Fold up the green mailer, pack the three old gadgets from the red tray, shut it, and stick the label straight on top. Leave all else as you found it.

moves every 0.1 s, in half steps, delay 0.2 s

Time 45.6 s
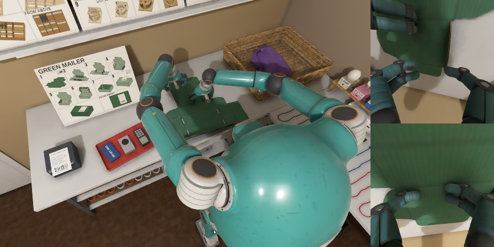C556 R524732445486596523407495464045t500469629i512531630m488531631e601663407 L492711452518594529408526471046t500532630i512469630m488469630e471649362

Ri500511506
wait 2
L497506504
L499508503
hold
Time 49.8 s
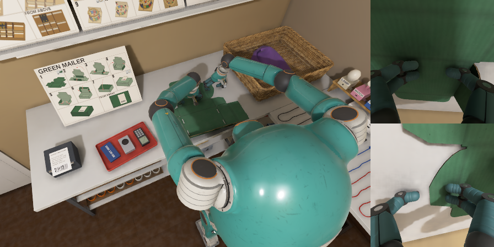C556 R545733469480597516408487463045t500469627i512531630m488531631e610661409 L510733444496596527406505466046t500533628i512468628m488469630e481655364

R495518496t500498504 Lt500499502m500499500
R485518492 Li500501503
R476518488t500498505i500499501
R469518487
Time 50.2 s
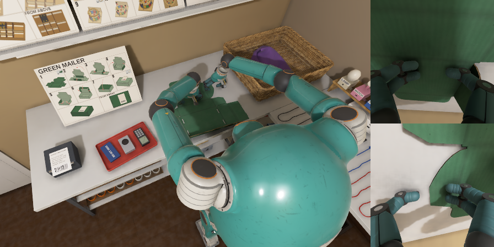C556 R545733469480597515408487463045t500469627i512531630m488531631e609661409 L510733444496596526406505466045t500532627i512468627m488471630e481656365

R466518486t500500505 Lt500499502
R467518488t500501505i500501501
R472518490t500502505
Ri500501500
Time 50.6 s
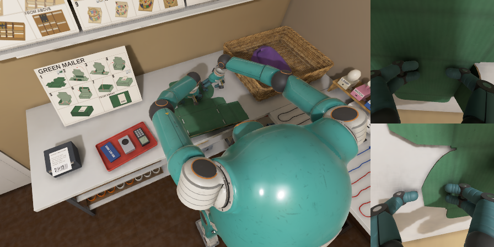C556 R541732467482597516408489463048t500466628i512530630m488531631e606661409 L510733444496596526406505466046t500532627i512469627m488470630e481656365

Rt500504504
Rt500505504
Rt500506504
R485516492
R480508492t500507503
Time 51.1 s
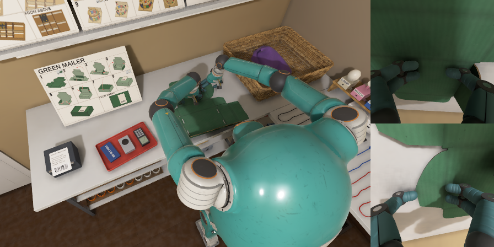C556 R539732467482597516408489464050t500464630i512531631m488531631e604661409 L510733444496596526406505466046t500532627i512469627m488470630e481656365

R478502491
R478498493t500509501
R481498494t500511499
R481496494t500513498
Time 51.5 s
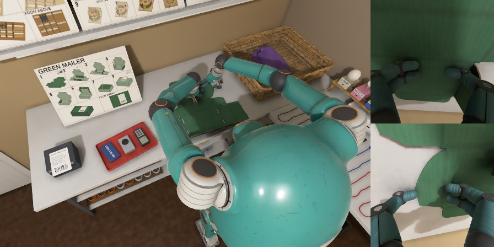C556 R539731466482597516407489464051t500463633i512531631m488531631e604661409 L510733444496596526406505466046t500533627i512469627m488470630e481656365

R479492495t500514497
R478488493t500515496
R480486492t500514494
R480488492
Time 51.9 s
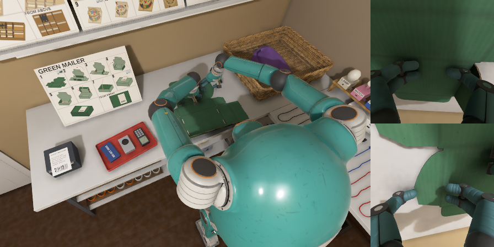C556 R538730466481597515408488464050t500464635i512531631m488531631e605660409 L510733444496596526406505466045t500532627i512471627m488470630e480656365

R480492492t500513493
Rt500512493
Rt500512493 L503526496499502498500
hold
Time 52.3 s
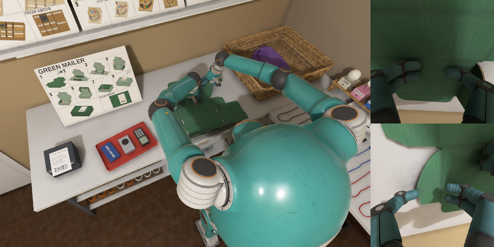C556 R537727466481597516408488464048t500466633i512531631m488531631e605659410 L510733444495596526406504466044t500532627i512472627m488470630e481656365

R481506490t500511495
R481506490
R481504490
R480500488
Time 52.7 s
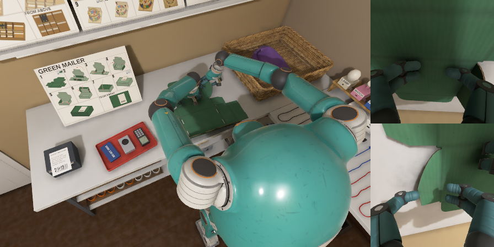C556 R537726466481597516408488463046t500468630i512531631m488531631e605659410 L510733444495596526406504466044t500532627i512472627m488470630e481656365

R478496489
R476496488t500510497
R473496487
R473498487t500509499
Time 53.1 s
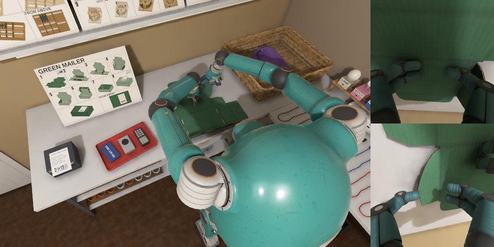C556 R537725466481597516408488463046t500468629i512531631m488531631e605658410 L510733444495596526406504466044t500532627i512472627m488470630e481656365

R473500487497498506500
R473502487494496514500
R472506485490496521500t500507501
R472510485489496526500t500504503
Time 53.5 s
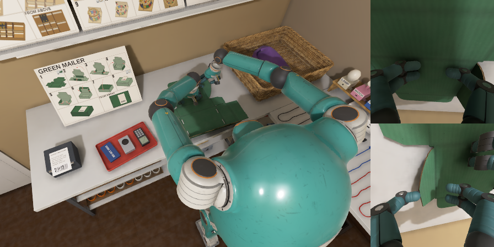C556 R535722465480597515408486463043t500471627i512531631m488531631e604657410 L510733444495596526406504466044t500532627i512472627m488470630e481656365

R471514483487494527500t500499505
R471518483489494526500t500495506
R469520484491496525500t500491508
R467506492493496522500t500493504
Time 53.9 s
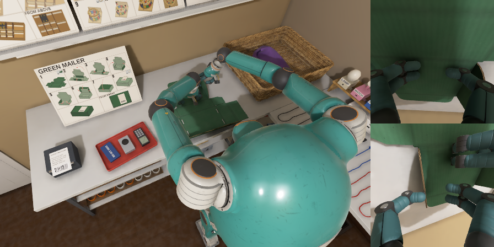C556 R529720463463593508414469461034t500480624i512531631m488531631e607659410 L509733444495596526406505466044t500532627i512472627m488470630e481656365

R469514492496498513500t500494502
R472524490t500495501
R481526494t500496500
R490518498
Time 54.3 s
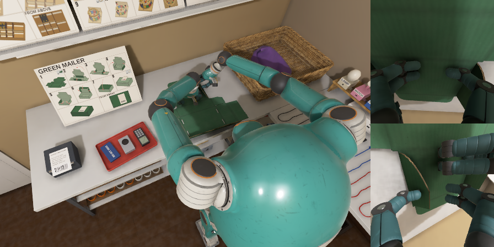C556 R522723459450586501420454460045t500469631i512531631m488531631e605665407 L509733444496596526406505466044t500532627i512472627m488470630e481656365

hold
Rt500498501
R501506502
R504504503501500497500t500503500i500496500m500496500 L503518496
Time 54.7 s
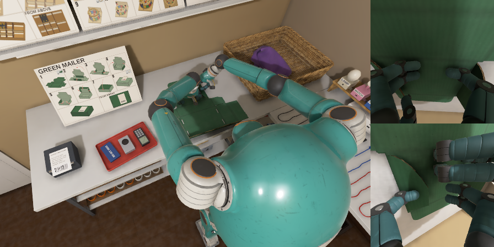C556 R520725458450586502420454461047t500467631i512531631m488531631e603665407 L509733444495596526406505466044t500532627i512472627m488470630e481656365

R510498506503502492500t500504499 L503502496
R515492508503502487500 L505480488
R515488508503502485500t500502499i500499499m500499500 L509458473499500498500
R519492506505504484500t500503499i500498499m500498499e497474506 L513456455
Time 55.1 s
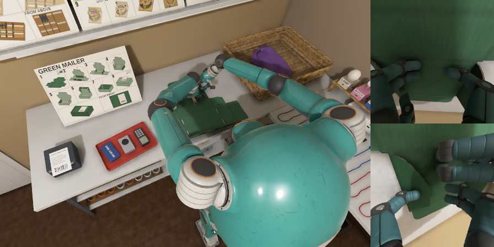C556 R521725459452588503419457461042t500470630i512529631m488529631e604665407 L510733443496597525406505467044t500532628i512472628m488470630e480655365

R521504505505504479500t500501500i500499500m500499500e490478503 L520480431495500498500t500501500m500499500
R524512508504504478500 L525502417
R523518506503504476500 L526510415495500498500
R522512509503504476500 L527506416492500497500e471498483
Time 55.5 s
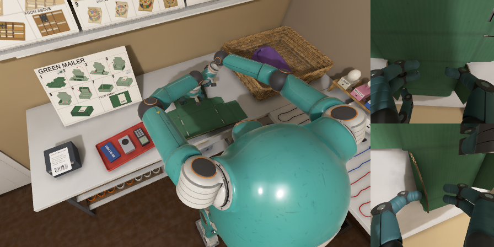C556 R525723461464593508413469461037t500473629i512527630m488527630e604660409 L513724434497597525406505467045t500532629i512470630m488470630e472650362

R523514506503504476500 L527506416492500497500e477498485
R524516508503504476500 L526508415495500498500e478502484
R523514506503504476500 L527506416495500498500
R519512506503504480500 L521510433495500498500
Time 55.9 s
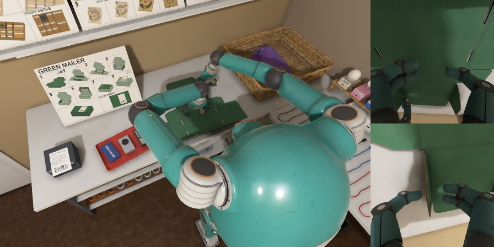C556 R531725463481598512408487463037t500472629i512527631m488526630e599657409 L519725415498598521406505467046t500532629i512470630m488469630e464650357

R510510502 L511522465495500498500
L503532492
L501534502
L502534499
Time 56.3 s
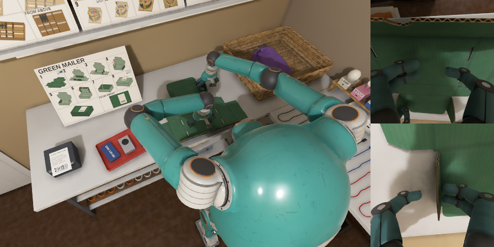C556 R535727465494599515406500466037t500472629i512527631m488526630e593656407 L523728402499598518406505466046t500532629i512470630m488469630e462653355

L501532497
L499526498
L499526498i500499502
Lt500499503
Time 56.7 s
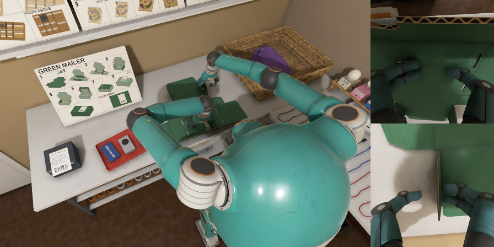C556 R535727465494599515406500466037t500472629i512527631m488526630e593656407 L524733402499598518406505466046t500533628i512470629m488469630e463656354

L498524496i500498504
Lt500499504
Li500498505
Lt500499504i500497505
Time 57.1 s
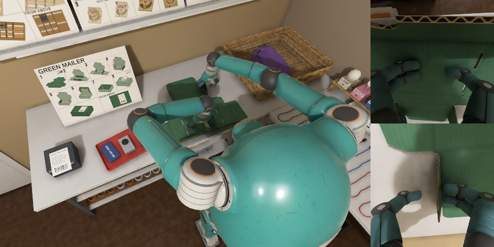C556 R535728465494599515406500466037t500472629i512527631m488526630e593656407 L524733402499598518406505466046t500533627i512470628m488469630e463656355

R498496505 Lt500498505
R499494507 Li500497506
Li500497506
Lt500499505
Li500496505
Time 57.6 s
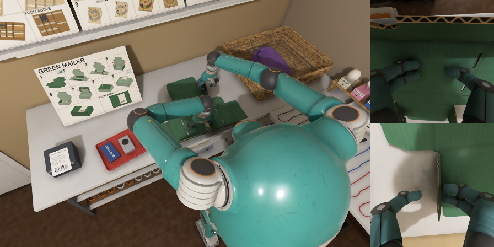C556 R535727465494599515406500466037t500472629i512527631m488526630e592656407 L524733402499598517406505466045t500532629i512470629m488469630e463656355

Li500496505
Rt500504500i500495500m500495500
hold
Rt500504500i500495500m500495500 Li500496505
Rt500503500i500495500m500495500 Li500495505
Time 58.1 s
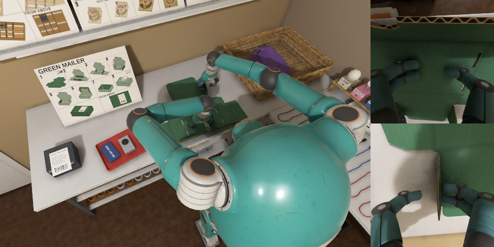C556 R535727465494599515406500466032t500475630i512523631m488523630e592656407 L523733402499598517406505466045t500532629i512470630m488469630e463655355

Ri500495500m500495500
Rt500503500i500495500m500495500 Lt500500504
Rt500503500i500495500m500495500
Rt500504500i500495500m500495500
